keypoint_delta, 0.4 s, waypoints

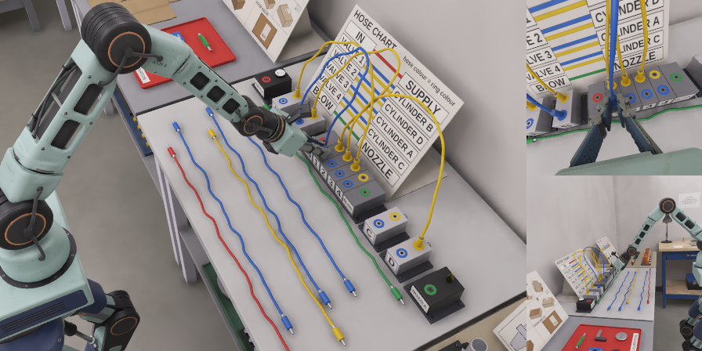R 142 1044 977, 63 70 32, 46 0 -89, 12. Base. Camera 1121, 0 76 65, 100 0 0

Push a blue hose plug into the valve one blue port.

R499498500496498511507498489 B500500500
